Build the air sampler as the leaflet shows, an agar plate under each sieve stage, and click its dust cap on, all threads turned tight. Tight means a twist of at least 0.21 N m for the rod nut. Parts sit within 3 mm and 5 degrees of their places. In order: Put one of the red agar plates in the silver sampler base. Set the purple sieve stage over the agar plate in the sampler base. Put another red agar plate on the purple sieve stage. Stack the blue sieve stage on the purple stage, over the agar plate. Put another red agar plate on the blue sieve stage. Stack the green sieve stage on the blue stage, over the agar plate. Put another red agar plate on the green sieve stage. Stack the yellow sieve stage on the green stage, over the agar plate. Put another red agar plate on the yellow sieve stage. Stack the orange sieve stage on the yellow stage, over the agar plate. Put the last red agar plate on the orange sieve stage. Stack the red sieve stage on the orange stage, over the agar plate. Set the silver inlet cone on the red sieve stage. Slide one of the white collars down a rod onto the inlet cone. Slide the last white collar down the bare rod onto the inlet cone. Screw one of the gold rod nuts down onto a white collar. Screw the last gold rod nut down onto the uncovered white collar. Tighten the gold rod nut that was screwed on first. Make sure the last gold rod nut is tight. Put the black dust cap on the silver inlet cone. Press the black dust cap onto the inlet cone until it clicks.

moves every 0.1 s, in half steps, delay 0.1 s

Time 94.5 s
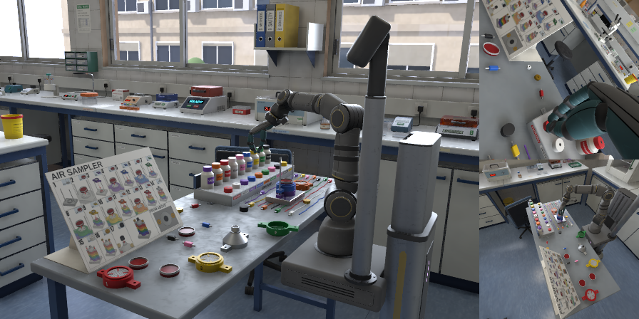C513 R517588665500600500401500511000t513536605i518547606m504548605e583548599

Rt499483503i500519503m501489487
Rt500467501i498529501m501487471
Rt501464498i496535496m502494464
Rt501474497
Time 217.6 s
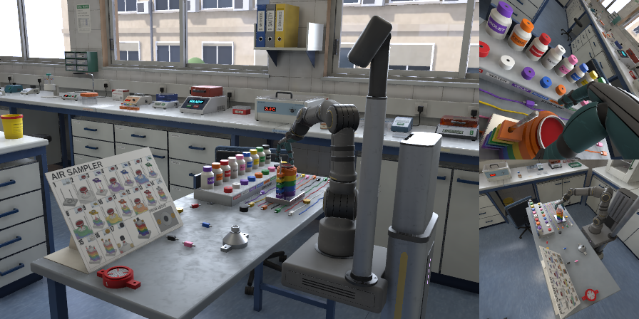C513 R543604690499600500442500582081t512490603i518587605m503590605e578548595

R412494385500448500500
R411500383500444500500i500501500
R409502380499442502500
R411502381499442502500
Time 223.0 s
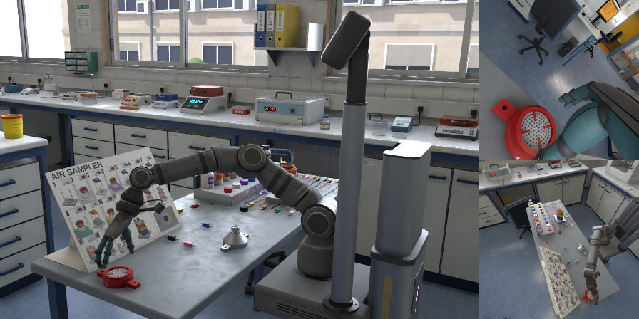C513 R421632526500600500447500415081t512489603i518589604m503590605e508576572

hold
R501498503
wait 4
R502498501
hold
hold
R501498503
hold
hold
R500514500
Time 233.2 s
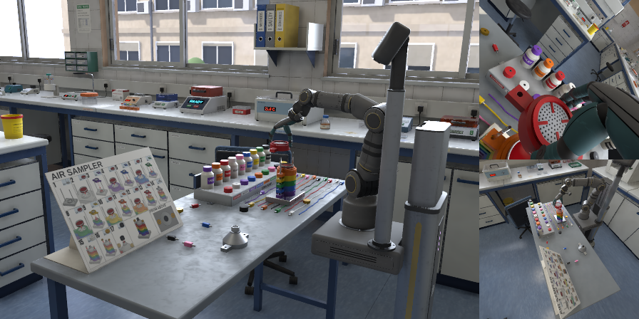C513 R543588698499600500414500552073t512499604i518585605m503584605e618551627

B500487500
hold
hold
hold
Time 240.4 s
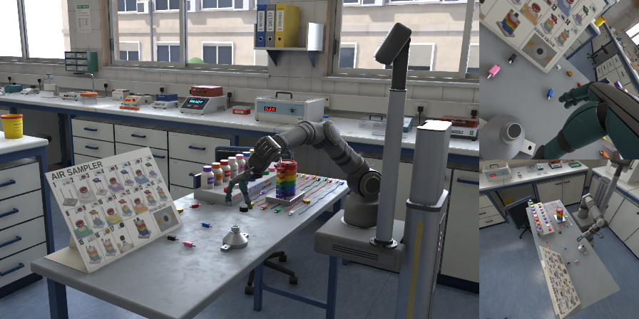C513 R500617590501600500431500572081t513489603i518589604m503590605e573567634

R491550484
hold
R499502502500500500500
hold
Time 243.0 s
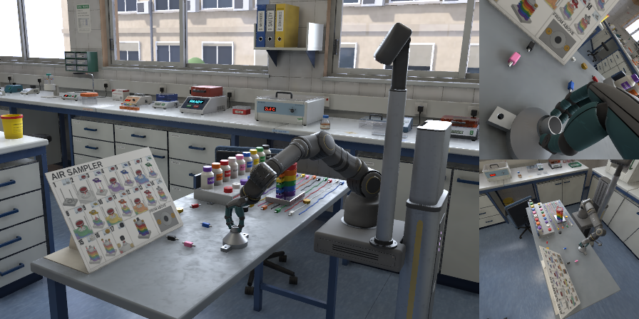C513 R498633587500600500432500573024t513519604i518555606m503556605e568575629

Rt500504500m500495500
Rt500499500m500497500
Rt500508498i500492498m500498499
Rt501515496i500488497m501496498
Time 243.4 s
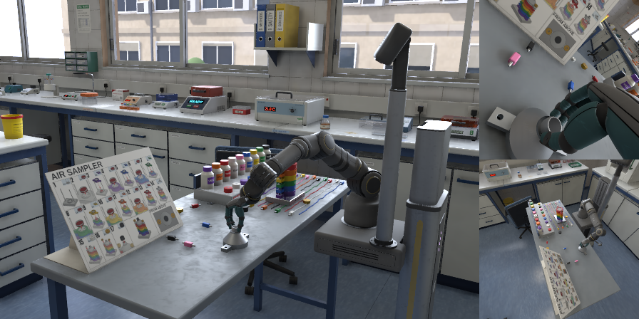C513 R498633587500600500432500573021t513520605i518554606m503552606e568575629

Rt501514496i500491497
R499494502t501516496i499491497m500496498
R501474503t501515496
R502446507
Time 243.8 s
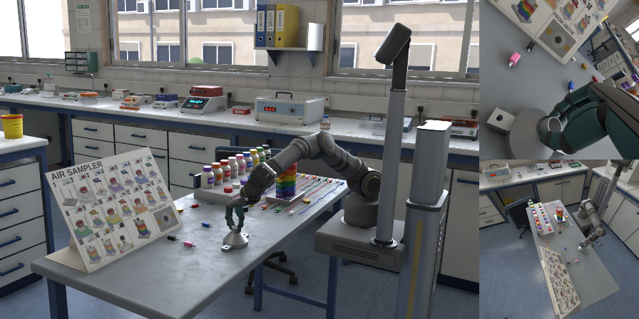C513 R498633587500600500432500573018t513522604i518552605m503552605e568575629

R505408517t501516496i499490497m501495498
R509380529
R518366549t501518495i500488496
R527368567t501520493i500487495m500493497
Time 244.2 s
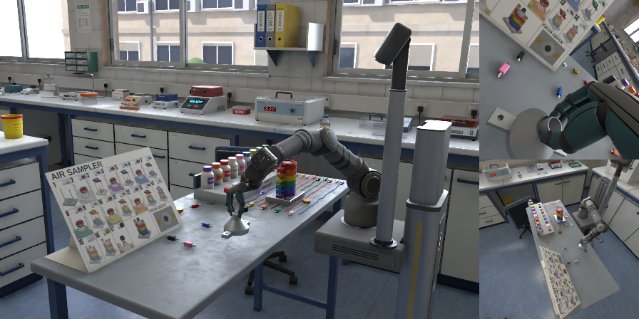C513 R499616590500600500432500573018t513522604i517552606m504552605e573569632

R534384589t502521493i499486495
R539398603500502500500
R544416618t502520493
R548428626
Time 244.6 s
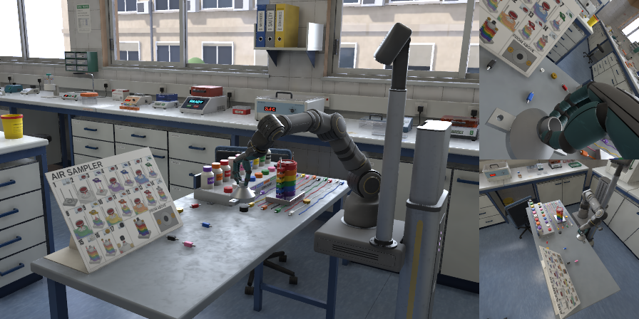C513 R504598603500600500432500573017t513523604i517552605m503552605e581560640

R550440631
R552448634
R553456636
R554462639
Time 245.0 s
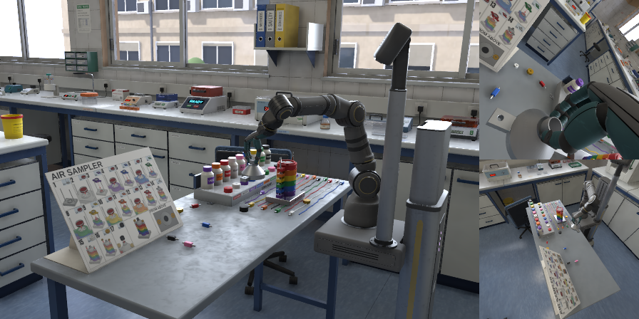C513 R514585629500600500432500574017t513523604i517552605m503552605e605549649

R553468641
R553474641
R553480641
R553484642501502498500
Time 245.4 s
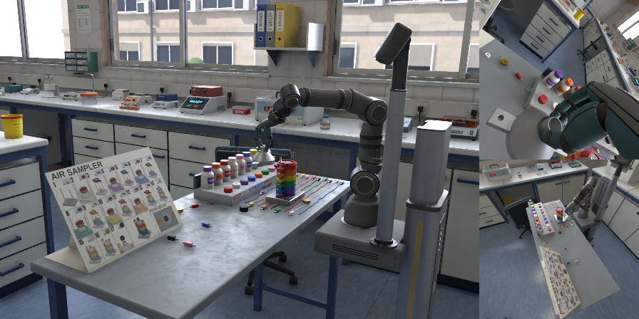C513 R524580654500600500432500574017t513523604i517552605m503552605e622548648

R553486642
R553490642
R555492641
R552498638
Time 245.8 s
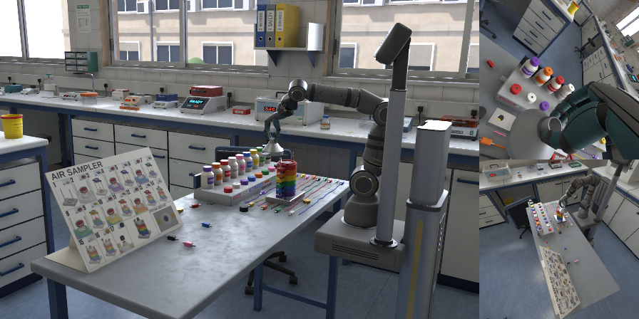C513 R533578676500600500433501574017t513523604i517552605m503552605e628549647

R545510616
R533524586
R518522549
hold
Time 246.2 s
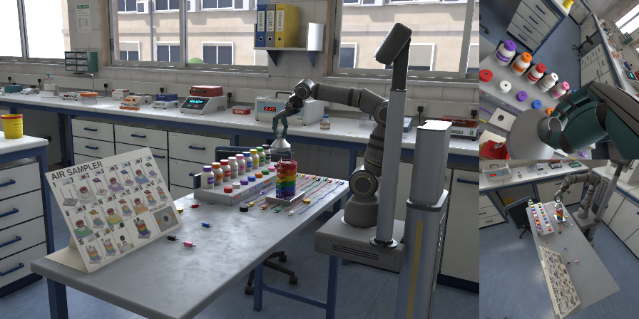C513 R541580697500600500433500574017t513523604i517552605m503552605e630549647

hold
hold
hold
hold
R513500498
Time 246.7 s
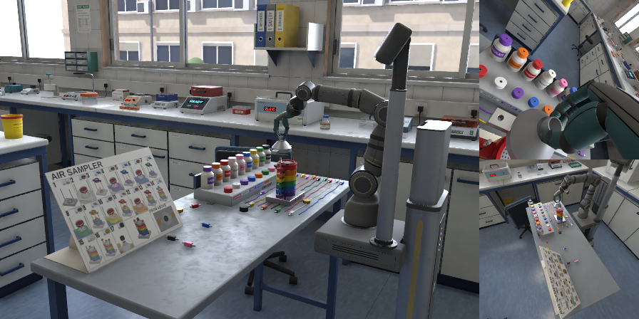C513 R542581700500600500433500574017t513523604i517552605m503552605e630549647

R525500496499498502500
R532502494
R525504494501498503500
R518508498
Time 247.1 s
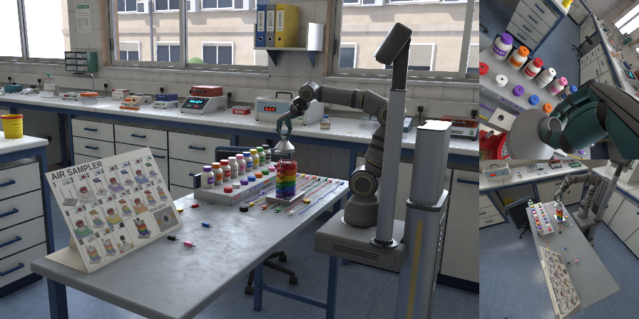C513 R546582699500600500432500574017t513523604i517552605m503552605e634550646

R511508500
R504510499
R502510501
R499512502
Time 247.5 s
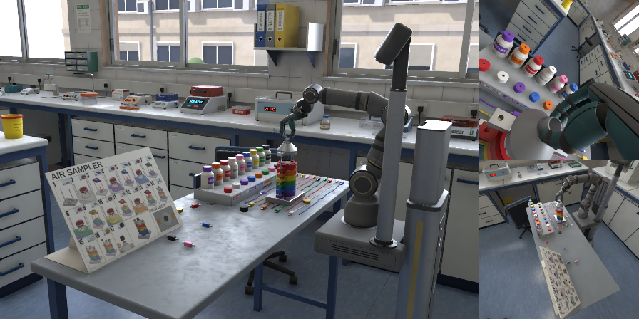C513 R548584699499600501432499573017t513523604i517552605m503552605e637551645

R499512502
R499510502
hold
hold
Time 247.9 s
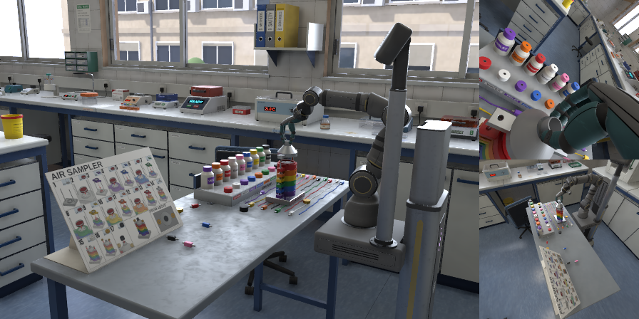C513 R548586699499600501432499573017t513523604i517552605m503552605e637552644

hold
R499514502
R499526502
R499534502
R500532500
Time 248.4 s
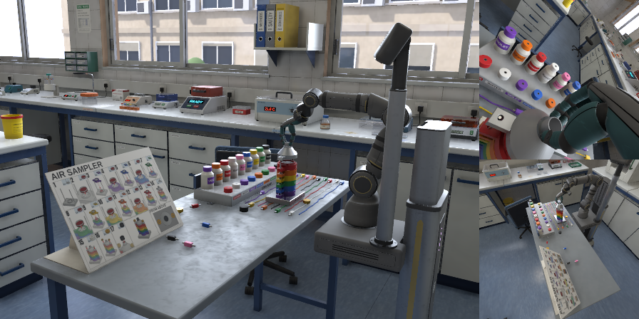C513 R548589699499600501432499573017t513523604i517552605m503552605e637552644

R500524500
R499516502
hold
R499502502
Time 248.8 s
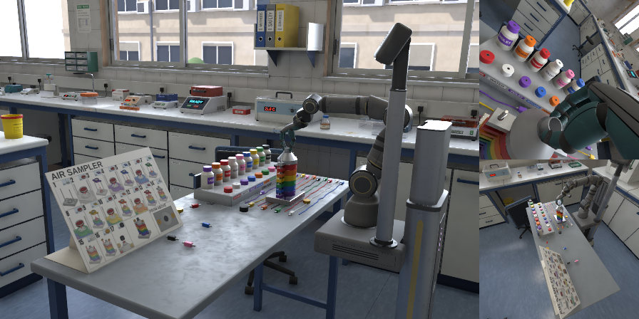C513 R548593699499600501432499573017t513523604i517552605m503552605e637552644

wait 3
Rt501515495i500489496m500494497
R499498502t500505499i500496499m500498499
Rt500499500i500501500m500501500
R499492502t500499500i500502500m500502500
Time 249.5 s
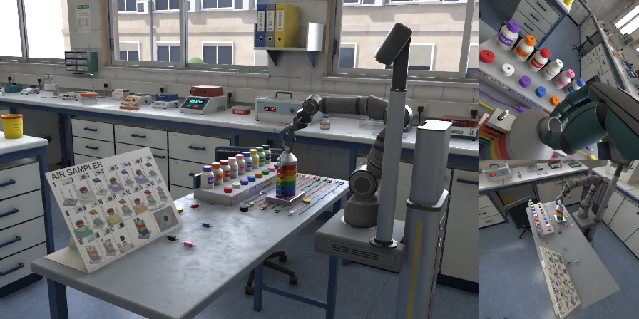C513 R548593699499600501432499573019t513521604i517553606m503553605e637552644

R499476504499504502500t500499500i500502500m500502500
R500456513499510502500t500498500i500502500m500503500
R502448547501524503500t500495500i500507500m500507500
R507452587501538504500t500491500i500511500m500511500
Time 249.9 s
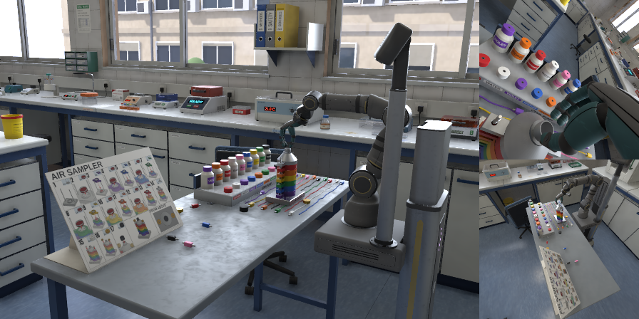C513 R549588700498600501435498576024t513519604i517556606m503556605e637552644

R510472620501546504500t500494500m501509500
R512494638502550505500
R511516645502550505500
R511528645502552507500
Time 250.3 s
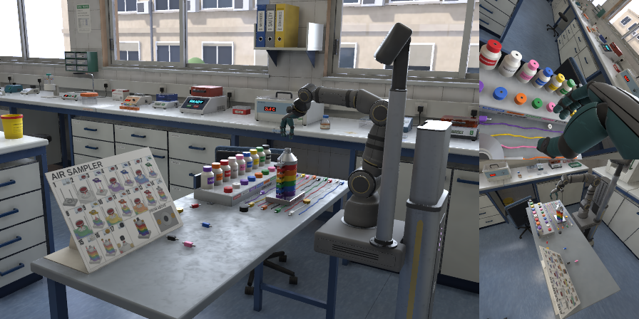C513 R551584724495600502463496593040t513513604i517566606m504566605e624548649

R512542643502552507500
R510556636502552507500
R511574627500550506500
R509590616499550508500
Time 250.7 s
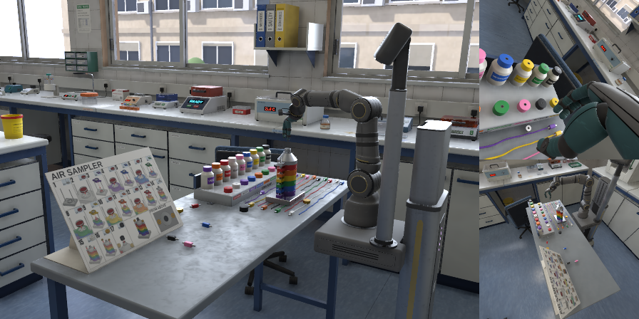C513 R552592746493600503490496599041t513513604i517566606m504566605e613548657

R509608599499550508500
R506622579499552508500
R504634559499552508500
R502636541499550508500
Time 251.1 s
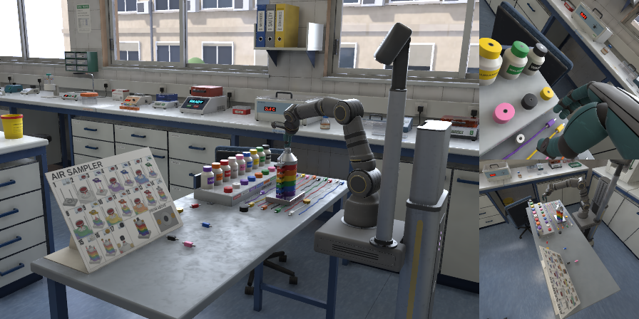C513 R554614764489599505526498596041t513513604i517566606m504566605e598553672

R502622524500542506500
R502600511498534506500
R501562504499520504500
R501528503499510502500
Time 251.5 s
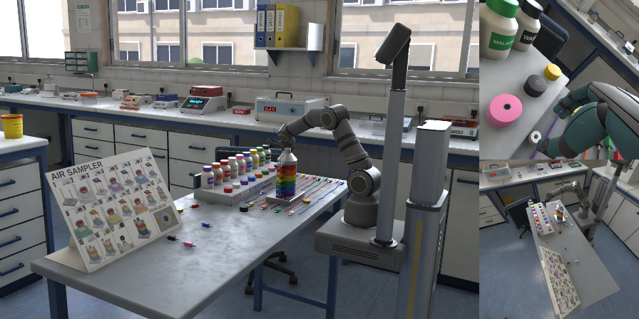C513 R554632768487599507546500589041t513513604i517566606m504566605e590558677

hold
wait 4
R501498498
hold
hold
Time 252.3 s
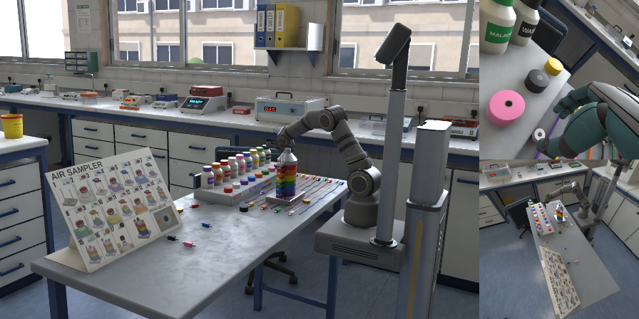C513 R554634767486599507548500587041t513513604i517566606m504566605e588559678

hold
R499514502t500503500i500496500m500497500
R499530502t500504500i500497500m500499500
R499546502t501511499i500493499m500497499
R499548502t500501500i500498500m500499500
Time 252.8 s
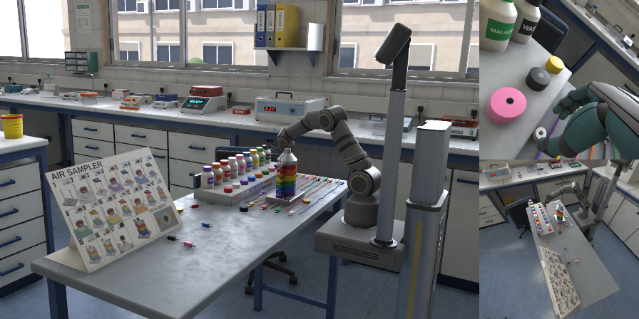C513 R554637768486599507548500587036t513515604i517563606m504564605e587560679

R499540502t500507499i500494499m500496500
R502528501t499497500i500502500m500499500
R500514500
R500506500
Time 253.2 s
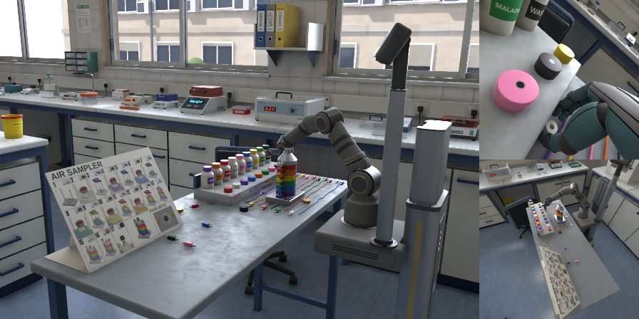C513 R554644768486599507549500587029t513519604i517560605m504562605e585562680

hold
hold
Rt500502500i500498500m500498500
Rt500504500i500495500m500496500
hold
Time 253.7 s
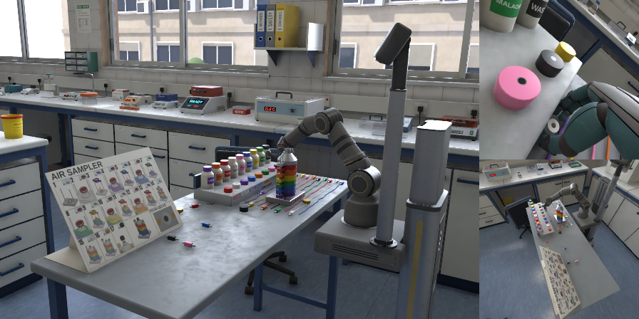C513 R554645768486599507548500587029t513519604i517560605m504560605e585562680

Rt500503500i500495500m500496500
Rt500503500i500495500m500496500
Rt500503500i500495500
Rt500503500i500495500m500496500
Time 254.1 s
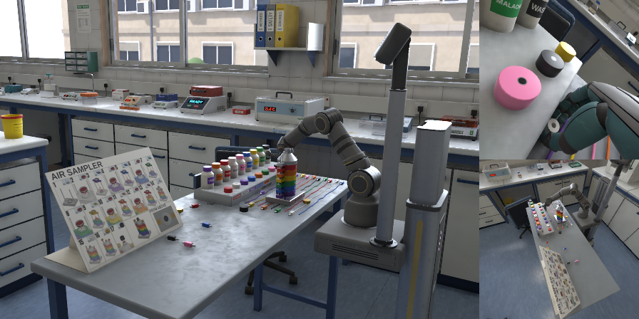C513 R554645768486599507548500587021t513522604i517555605m504556605e585562680

Rt500503500i500495500
Rt500503501i500495500m500496501
Rt500503501i500495500m500496501
Rt500499500i501500500m500496501
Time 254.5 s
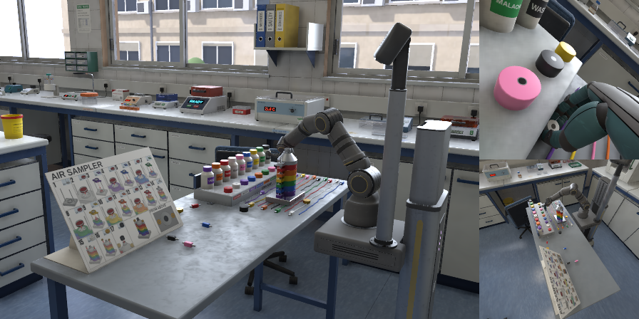C513 R554644768486599507548500587014t513524605i517550606m504552605e585562680

Ri500501499m500495500
Rm500494499
Rt500505499i500497499m500499499
Rt501510498i500494499
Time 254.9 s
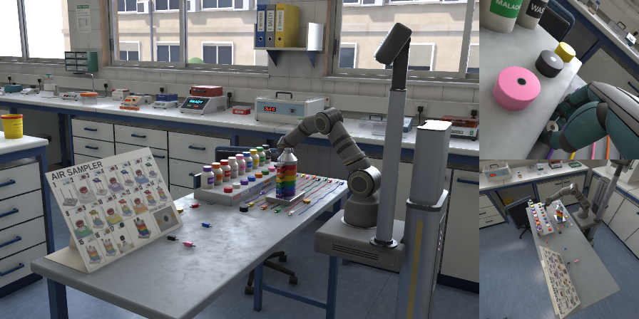C513 R554644768486599507548500587014t513522605i518550605m504547605e585562680

Rt501512497i500494498m500500499
R500496500t500509498i500495499
R500474500500494500500t500509498m500497499
R501446498500486500500
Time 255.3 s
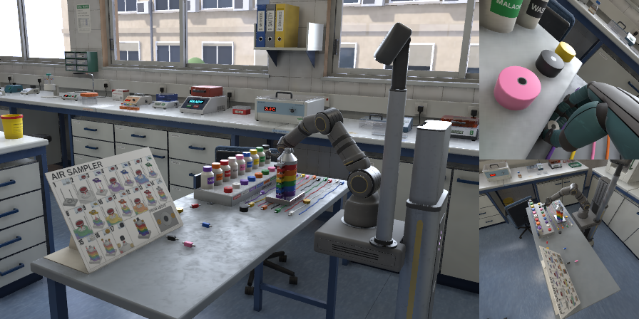C513 R554644768486599507548500588011t513525604i518548605m504549605e585562680

R502408494500470500500t501508498i499495498
R504378489500454500500
R504360476500444500500
R506358460500440500500
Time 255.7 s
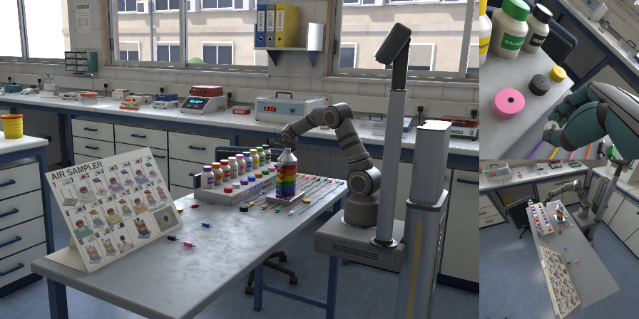C513 R555624765485599503525500597011t512525604i518548605m504549605e597554674

R505364440500438500500i500494498
R507374422500436500500t501510498
R508392401500436500500t501511497i499493497m500496498
R510408384500438500500
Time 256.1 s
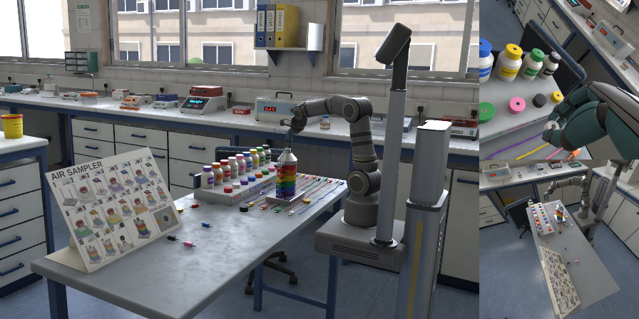C513 R556603754485599499491500600011t512525605i518548605m504549605e607549665

R511430370498438499500
R512448362498438499500i500493498
R513468358496438499500
R513484364496442499500
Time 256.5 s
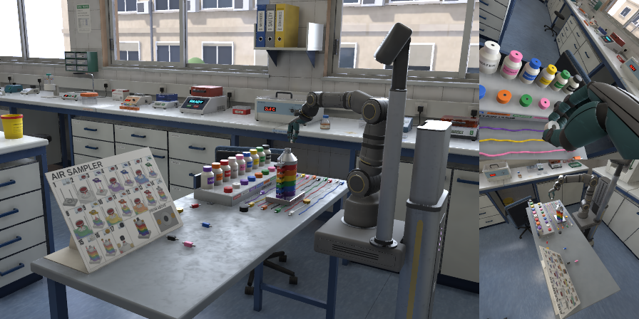C513 R558590727487599493450499587010t512526605i518548605m503549605e625549645

R508508401496456499500
R504528442498474499500
R500528477
R500516494t501508498i499495498m500497499
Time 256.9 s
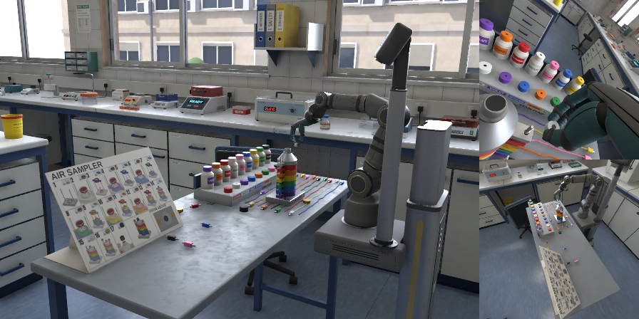C513 R559592714489599491434499575010t512526605i518548605m503549605e632551640

hold
hold
hold
hold
hold
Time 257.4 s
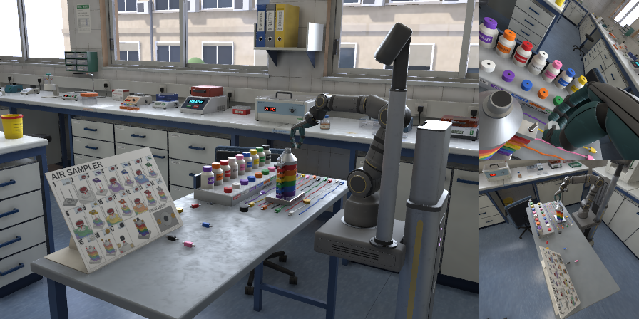C513 R559593713489599490434500575011t512525605i518548605m503549605e633551640

hold
R497502503
hold
hold
R499500502
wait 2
R493500495
R486502491
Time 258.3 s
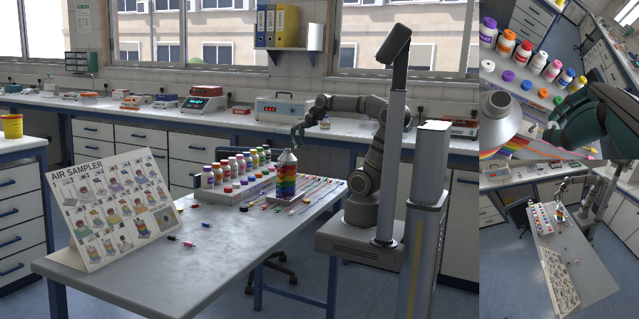C513 R559593714489599490434500575011t512525605i518548605m503549605e633551640

R483504488
R484506490
R489508494
R492508497
